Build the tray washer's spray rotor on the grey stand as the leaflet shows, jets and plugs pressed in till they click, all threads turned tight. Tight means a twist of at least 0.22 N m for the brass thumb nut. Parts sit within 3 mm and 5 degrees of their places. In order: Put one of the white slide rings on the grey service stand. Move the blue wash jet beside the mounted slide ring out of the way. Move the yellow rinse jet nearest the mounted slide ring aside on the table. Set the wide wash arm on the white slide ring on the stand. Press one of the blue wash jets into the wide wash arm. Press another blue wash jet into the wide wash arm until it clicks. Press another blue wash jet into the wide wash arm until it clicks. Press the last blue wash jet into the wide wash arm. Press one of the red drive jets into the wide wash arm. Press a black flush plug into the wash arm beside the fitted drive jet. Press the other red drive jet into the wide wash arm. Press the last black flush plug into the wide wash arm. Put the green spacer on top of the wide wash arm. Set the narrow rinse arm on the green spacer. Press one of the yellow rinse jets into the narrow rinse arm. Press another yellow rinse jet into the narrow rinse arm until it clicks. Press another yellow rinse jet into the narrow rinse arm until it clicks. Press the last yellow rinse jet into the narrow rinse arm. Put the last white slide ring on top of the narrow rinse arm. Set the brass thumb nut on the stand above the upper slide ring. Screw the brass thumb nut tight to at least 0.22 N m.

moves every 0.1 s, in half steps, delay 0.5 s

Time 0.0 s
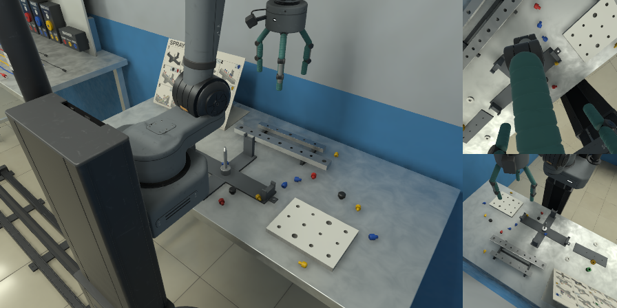C537 R530602469500600500576500435128e486520431

hold
R500504500
R500518500e500518500
R500534500e500536500
R500546500e500544500
R500552500e501542502
R500548500e500540500
R500540500e500540500
R500540500e500540500
R500538500e500540500
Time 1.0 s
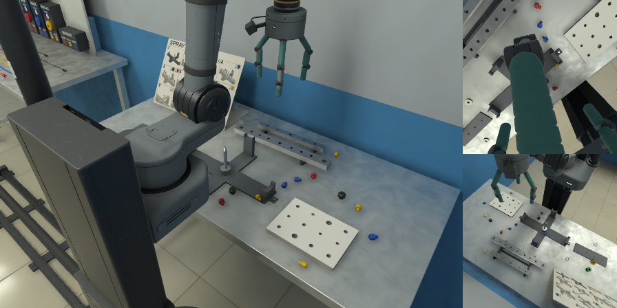C537 R530608469500600500576500435128e486524431

R500536500e500540500
R500526500e499540498
R500512500e499524498
hold
hold
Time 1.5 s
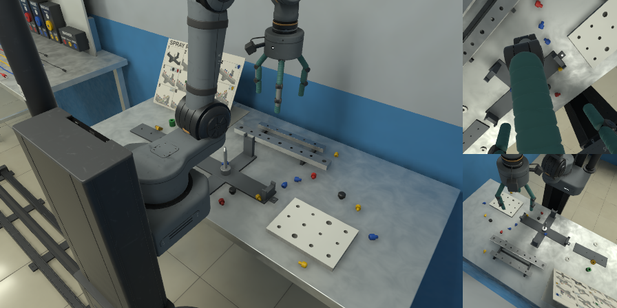C537 R530620469500600500576500435128e486535432

hold
hold
R488506504
R470514511500502500460
R444524519500504500460
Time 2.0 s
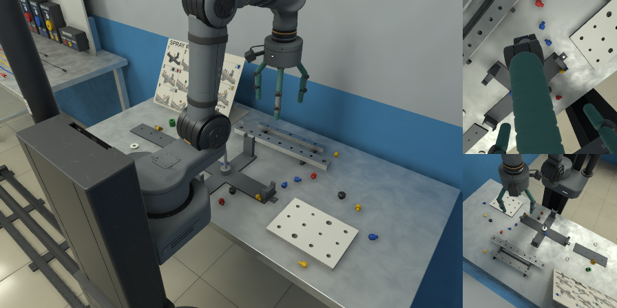C537 R530624469500600500576500435128e486542431

R422532527500504500460
R408536533500504500460
R405538535500506500460
R405540535500506500460
R404540534501504502460
R404538534501504502460
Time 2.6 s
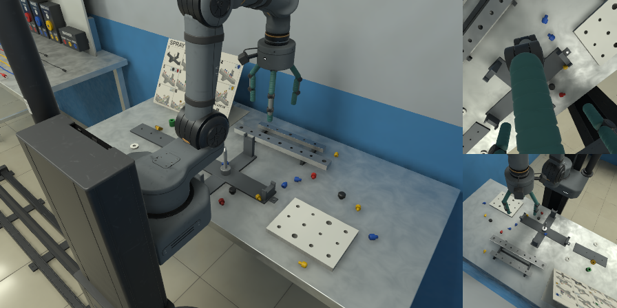C537 R524628471500600500575500434124e482542432

R404538534501506502463
R405540535500506500500
R407540534500506500500
R407540534501506502500
R405540532
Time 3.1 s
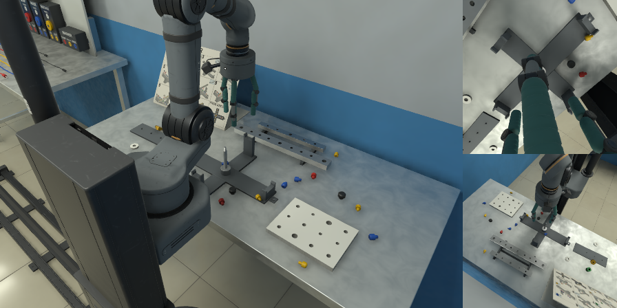C537 R498639481501600500572499431081e470542435

R404540534501504502500
R404540534501506502500
R405540535501506502500
R405540535501506502500
R405538535501506502500
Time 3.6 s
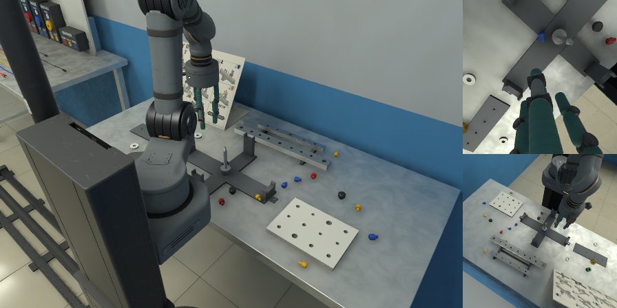C537 R472650490501600499568499427044e459542444

R405538535503504500500
R405540535503504500500
R405540535501506502500
R405540535501506502500
R405538535501506502500
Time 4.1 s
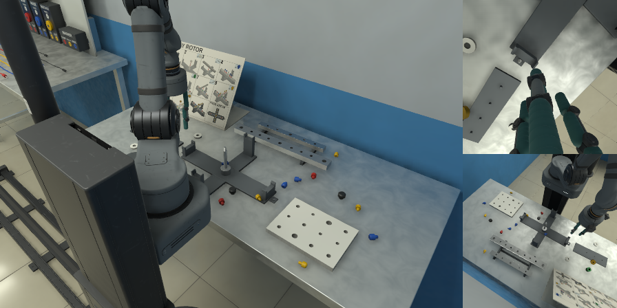C537 R444662501500600499564499423044e443547462

R409536534
R417534531504504502500
R438526524504504502500
R461514516
R483504508
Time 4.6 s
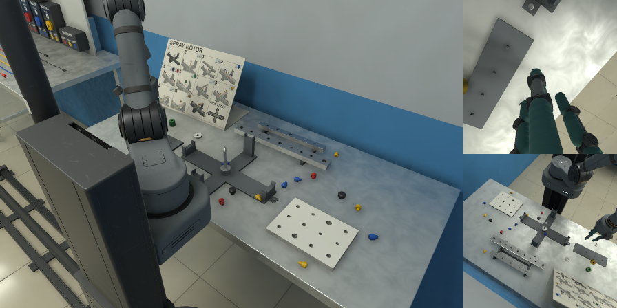C537 R420672510501600499560499420044e429555472

R495500504
hold
hold
hold
R504504502
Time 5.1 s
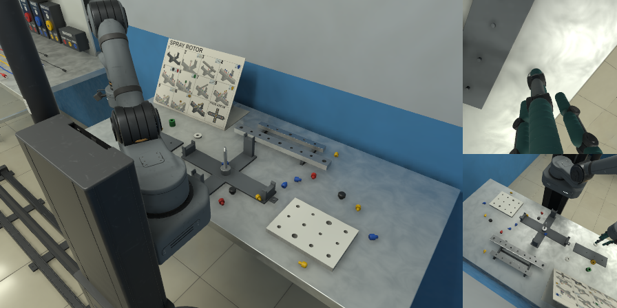C537 R401680517501600500557499418044e416564479

R506508501
R506510501
R506510501
R503512500
R503512500
R503510500
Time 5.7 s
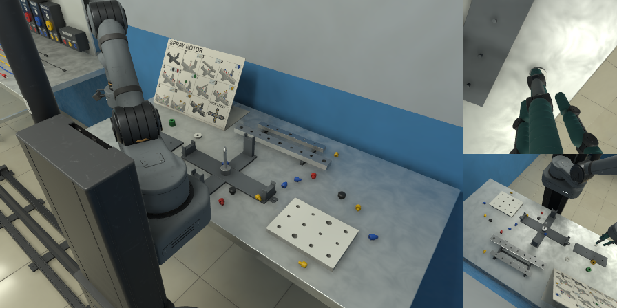C537 R401680517500600500557500418044e416565479

R503510500498502501500
R502512499
R500512500500500500500
R500510500
R500510500
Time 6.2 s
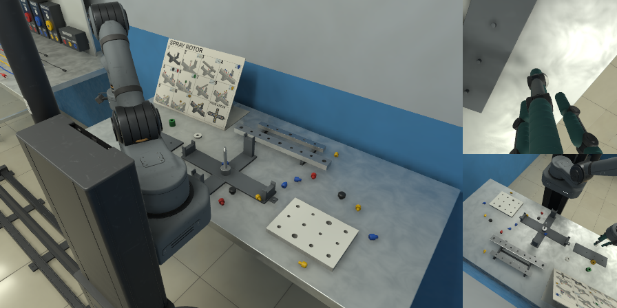C537 R401683518500600500557500418044e416566480

R503512500
R501512502
R500510500
R500506500
R500504500
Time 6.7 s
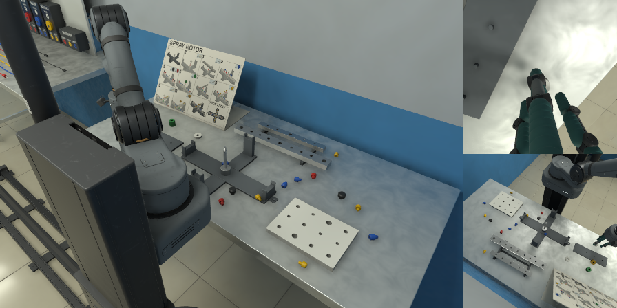C537 R402686518500600500557500418044e416568482

R500506500
R500506500
R500504500
R500504500
R500504500
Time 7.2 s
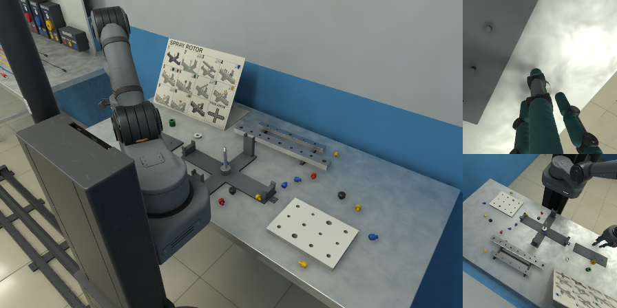C537 R402689518499600500557500418044e415569483

R500504500
R500504500
R500504500
R500504500
R500504500
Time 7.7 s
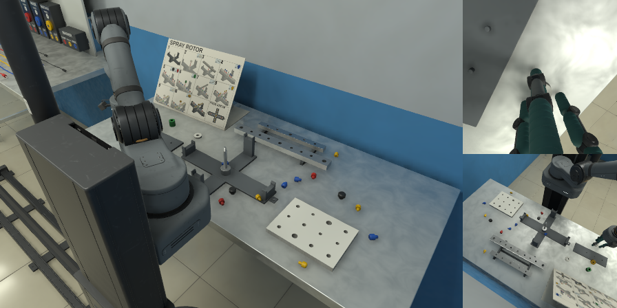C537 R402690518499600500557500418044e415570484

R500506500
R500500500
hold
hold
hold
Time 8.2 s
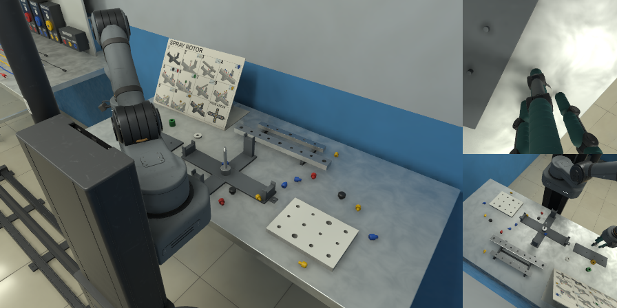C537 R402691518500600500557500418044e415571484

hold
hold
R500500500500500500474
R500498500
hold
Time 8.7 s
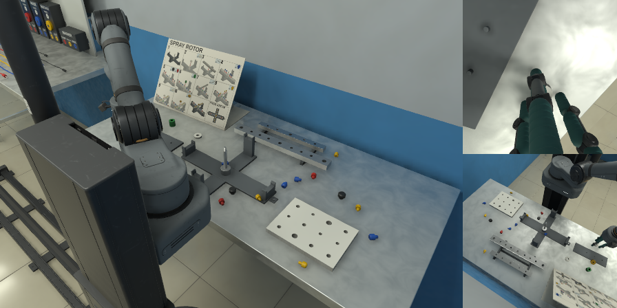C537 R402691518500600500557500418044e415571484

hold
hold
hold
hold
R500492500
R502480499500502500500
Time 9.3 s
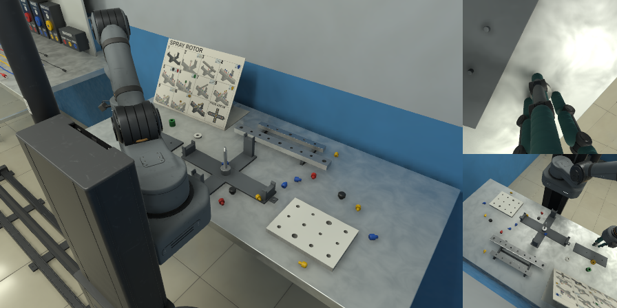C537 R402691518500600500557500418030e415571484

R515460493500512500500
R533446484500524500500
R558440474499536498500
R578444466497542500500
R587452461497546500500
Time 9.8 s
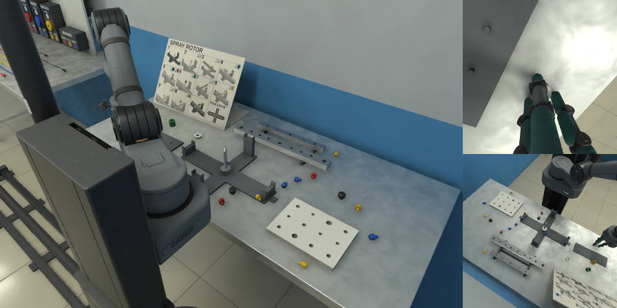C537 R402690518499600500557500418029e415570484

R591458457497546500500
R593464456497546497500
R595468455497548497500
R596470456497548497500
R597472455497546500500
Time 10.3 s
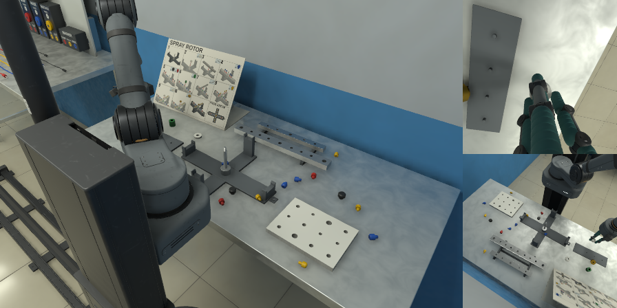C537 R416675511499600501531501405029e425558475

R597474455497546500500
R597476455497546497500
R597476455497546497500
R597476455497546497500
R599478457497546497500
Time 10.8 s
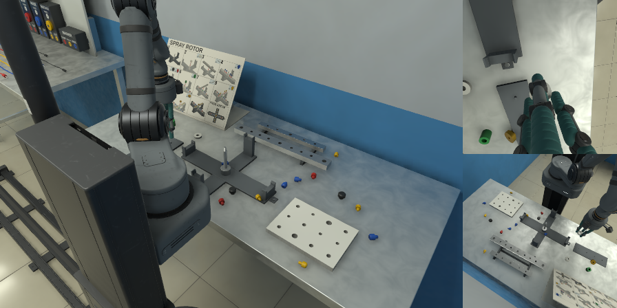C537 R441666499500600500486500401029e440548462

R597480455499546498500
R594480458499544498500
R588480460499540498500
R566486470497532497500
R540492483497520497500
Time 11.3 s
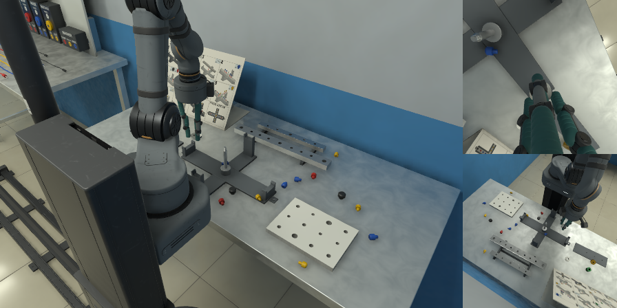C537 R468659486500600500445500416029e452543449

R518496493499508498500
hold
hold
hold
R500510503
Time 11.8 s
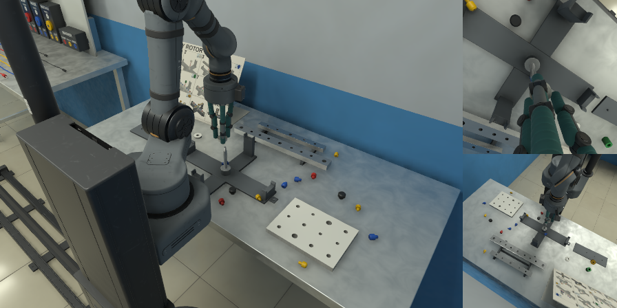C537 R489654475500600499419500441029e461542441

R498518504
R498528501
R498532501
R498528501
R500522500
R500526500e503508523
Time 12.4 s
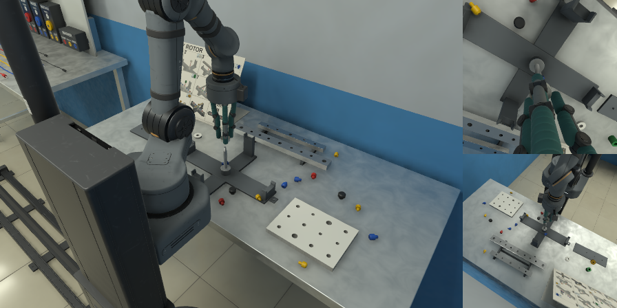C537 R490655475501600499418500443029e463542443

R500532500e504512530
R500536500e508514529
R500536500e510516525
R500536500e512518524
R500536500e512520524
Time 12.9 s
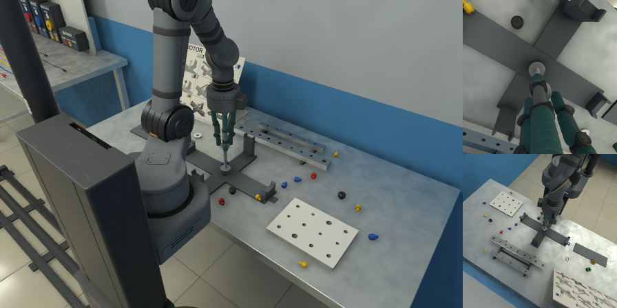C537 R490663475500600499418500443029e466544448

R500536500e513522523
R500536500e511524520
R501536502e509524518
R500534500e511524517
R500524500e506520511
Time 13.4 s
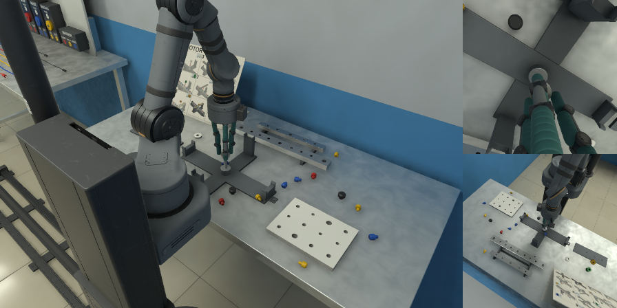C537 R490673475500600499418499443029e469549456

R502514499499500498500
hold
R500502500
hold
hold
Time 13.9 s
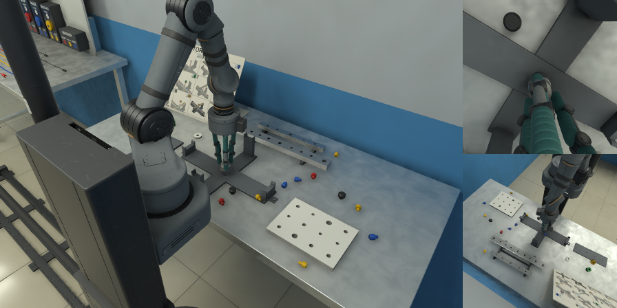C537 R490682475500600499418500443029e472554460

R500500500
hold
hold
hold
R500500500500500500513
hold
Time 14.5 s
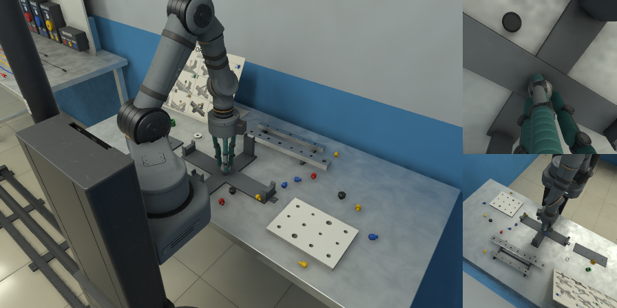C537 R490684475501600499418500443029e472556461

hold
hold
hold
hold
R500498500
R500494500
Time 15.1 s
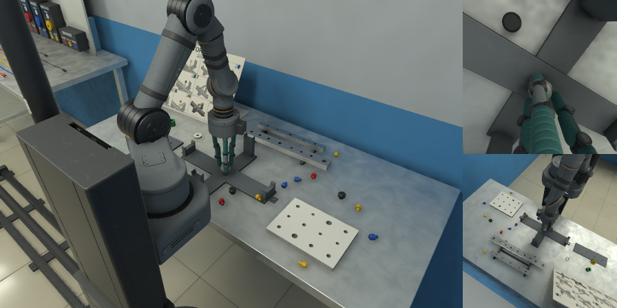C537 R490684475501600498418500443033e472556461

R500484500
R500466500
R500444500500490500500
R501424502501462502500
R499412506500438503500
R500410513500424503500
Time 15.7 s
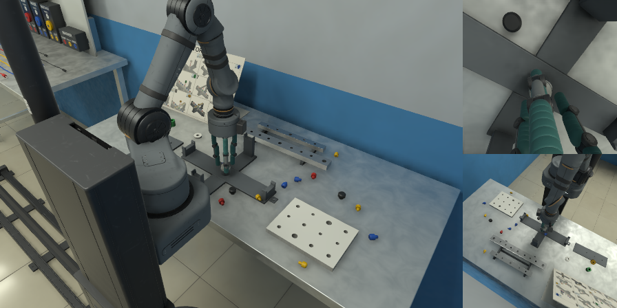C537 R490683475501600498418500443042e471555460

R498432522500422503500
R498482535500428503500
R497530541500432503500
R497566538501426502500
R497582528503432500500
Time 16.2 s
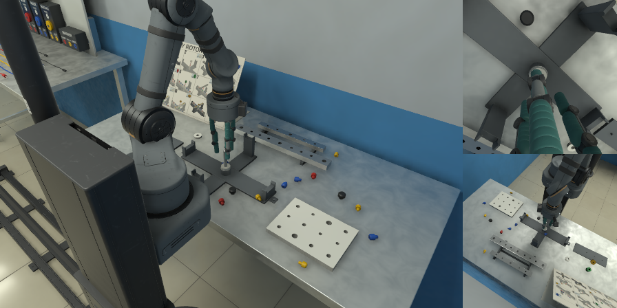C537 R490666476501600499435500424042e463547451

R498580517503460500500
R499568511503484500500
R499546506
R498526501
R500510500
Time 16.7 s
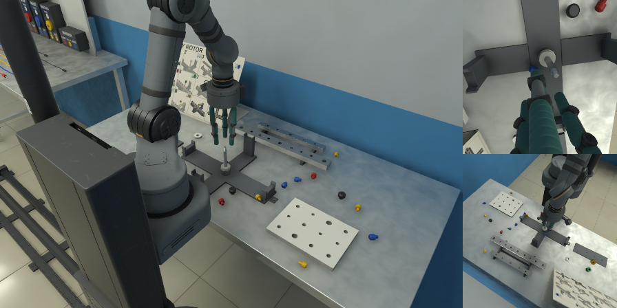C537 R490667485500600499506499400042e467549459

R500502500500500500500
R500500500
hold
R500504500500500500495
R500510500
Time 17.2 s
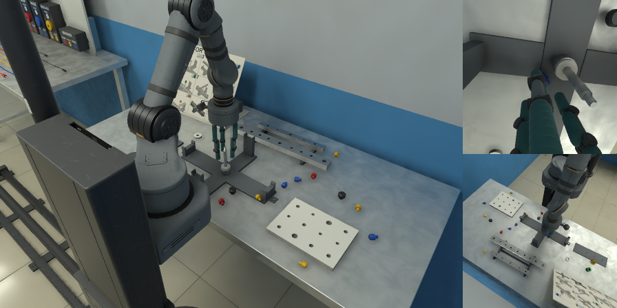C537 R489680487500600500519500402042e472554466

R501516502500502500500
R501518502
R500518500
R500518500
R500518500
